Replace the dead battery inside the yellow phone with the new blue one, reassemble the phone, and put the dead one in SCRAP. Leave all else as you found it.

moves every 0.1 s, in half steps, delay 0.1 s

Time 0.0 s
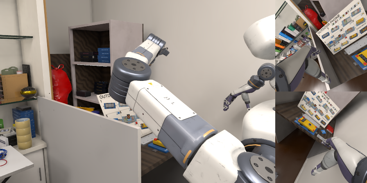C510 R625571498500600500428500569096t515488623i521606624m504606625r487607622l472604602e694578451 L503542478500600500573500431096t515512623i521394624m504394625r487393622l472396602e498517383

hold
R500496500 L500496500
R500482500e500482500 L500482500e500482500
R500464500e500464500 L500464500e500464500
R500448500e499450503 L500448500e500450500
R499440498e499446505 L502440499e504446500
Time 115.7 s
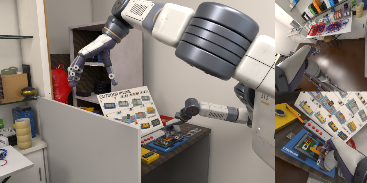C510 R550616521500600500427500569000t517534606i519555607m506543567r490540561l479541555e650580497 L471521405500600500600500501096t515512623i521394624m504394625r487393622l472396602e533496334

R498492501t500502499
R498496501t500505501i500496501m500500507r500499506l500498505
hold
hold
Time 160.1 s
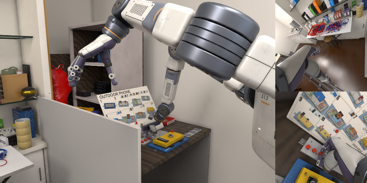C510 R519619532500600500427500569003t518533606i518558608m506544571r490540563l479539557e555495493 L471521405500600500600500501096t515512623i521394624m504394625r487393622l472396602e533496334

R560446500t500506498i501493497m500500497l501501498
R585450499t501506497i502492496m500500497r500501497l500501498
R603462498
R611474500t501508496m500500497r500501497l500500498
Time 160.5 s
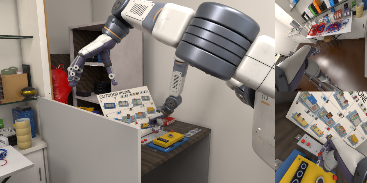C510 R533609531500600500427499569003t517533607i519558608m507544567r490541560l479540554e566485494 L471521405500600500600500501096t515512623i521394624m504394625r487393622l472396602e533496334

R614486501
R616496500i501492495m500500497r500501498l500501498
R607504498
R594512499
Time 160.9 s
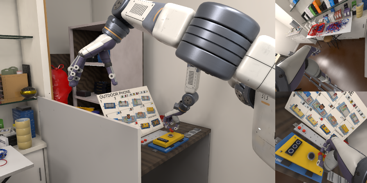C510 R555608531500600500427500569003t517533607i519558608m507544564r490541558l478541552e580481499 L471521405500600500600500501096t515512623i521394624m504394625r487393622l472396602e533496334

R572518500t501508495m500501499r499501499l500501499
R547522501
R524520502
R508514502
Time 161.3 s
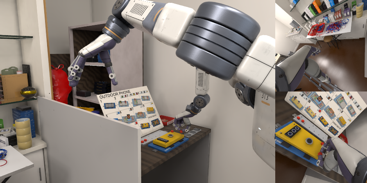C510 R565611531500600500427500568003t517533607i519558608m507545563r490542557l478542551e584484504 L471521405500600500600500501096t515512623i521394624m504394625r487393622l472396602e533496334

hold
R500502500
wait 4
R497502499
R496504498
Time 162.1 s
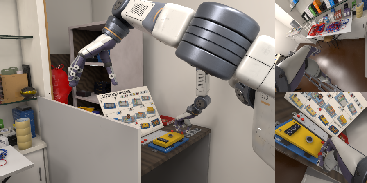C510 R565612531500600500427500569003t517533607i519558608m507545563r490542557l478542551e584484504 L471521405500600500600500501096t515512623i521394624m504394625r487393622l472396602e533496334

hold
R499504498
R500506500
R500510500
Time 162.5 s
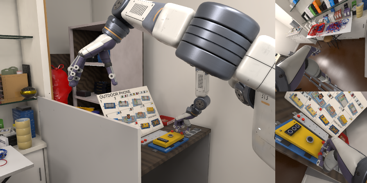C510 R565613531500600500427500569003t517533607i519558608m507545563r490542557l478542551e583485505 L471521405500600500600500501096t515512623i521394624m504394625r487393622l472396602e533496334

hold
hold
Rt502508495i500492496r500501499
hold
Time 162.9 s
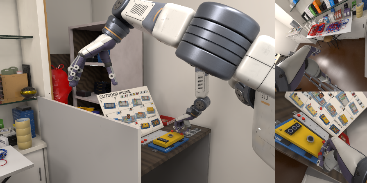C510 R565614531500600500427500569003t517533607i519558608m507545563r490542557l478542551e583486505 L471521405500600500600500501096t515512623i521394624m504394625r487393622l472396602e533496334

hold
R500502500t501504498i501496498
Rt499500500i501500500r500499500
R500498500t499498500i500502500
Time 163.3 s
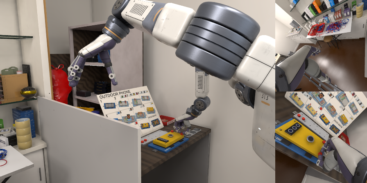C510 R565614531500600500427500569004t518533607i518558608m507545563r490543556l478542551e583486505 L471521405500600500600500501096t515512623i521394624m504394625r487393622l472396602e533496334

R503492501t500497500
hold
Rt501500500i500502500m500499504r500500503l500500502
R500498500t500502500m500499507r500499504l501498505
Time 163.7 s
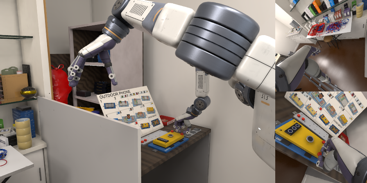C510 R565613531500600500427500569007t517530607i518560608m507545563r490542556l478542551e584485504 L471521405500600500600500501096t515512623i521394624m504394625r487393622l472396602e533496334

Rm500498507r500499507l500499503
Rm500500506l501498505
R500502500t500505500i500494500m500500505r500499506l501499505
hold
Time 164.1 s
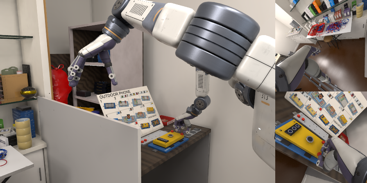C510 R565613531500600500427500569005t517532607i518561608m507543571r490541563l478540556e584485504 L471521405500600500600500501096t515512623i521394624m504394625r487393622l472396602e533496334

R500504500
Ri501494499
R500506500t500501499i501495499
R500512500t500497499i500499499
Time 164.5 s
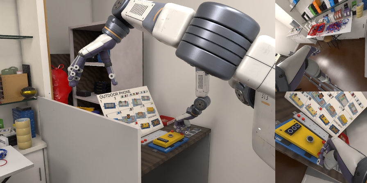C510 R565613531500600500427500569000t518537607i519554608m507543574r490540566l479539560e583486505 L471521405500600500600500501096t515512623i521394624m504394625r487393622l472396602e533496334

R500522500t501503497i501495497m500501499r500500499l500500499
R502536499t502510494i502490494m500500497r500500497l500500497e488534519
R502540499t502517492i503486492
R504538500t502516493m500500497r500500497
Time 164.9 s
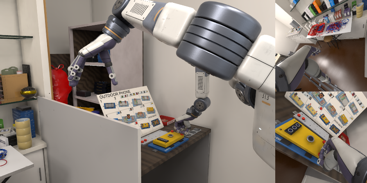C510 R565615531499600501427498568000t518538602i520550603m507543572r490540565l479539558e582488506 L472520404500600500600500501096t515512623i521394624m504394625r487393622l472396602e533496334

R504528500m500500497r500500497l501501498
R504512500m500500497l501501498
R504504500m500500497r500500497l501501498
Ri503486493m500500497r500500497l500500498
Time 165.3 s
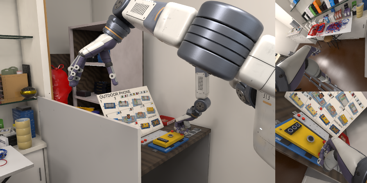C510 R565615531499600501427499568000t517539604i520550605m507543569r490540561l479540555e583487505 L471521404500600500600500501096t515512623i521394624m504394625r487393622l472396602e533496334

Rt503515491i503486491m500500497l500500498
Rt503516491i503485491m500500497r500501497l500500498
Rt503517490i503485490m500500497l500501498
R502506499t503516490
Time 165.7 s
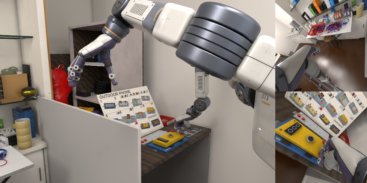C510 R565614531499600501427499568000t517539605i520549606m507544565r490540558l479541553e582487505 L471521405500600500600500501096t515512623i521394624m504394625r487393622l472396602e533496334

R501502497t502510494i502492494m500500501r500500501l500500501
R500496496t500498499i499505500m499500506r500500504
Rt500490503i498515502r500499508l500499504
R499496498t500489502i498516502l500499503
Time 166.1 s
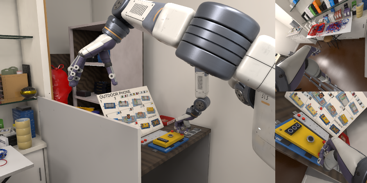C510 R565614531500600500427500569000t517539604i519551606m506543567r490541560l478541553e582486505 L471521405500600500600500501096t515512623i521394624m504394625r487393622l472396602e533496334

R500500500m500500502
R498502501i499504500m500500502l500500502
R498508501m500500505
R500510500m500500504r500500501l500500502
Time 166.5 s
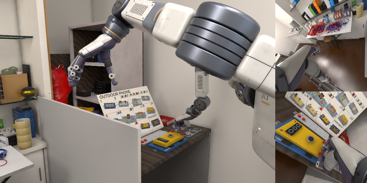C510 R565614531500600500427500569011t517529606i517566608m506543571r490540565l478540557e582486505 L471521405500600500600500501096t515512623i521394624m504394625r487393622l472396602e533496334

R500508500
R500504500l501499502
hold
hold
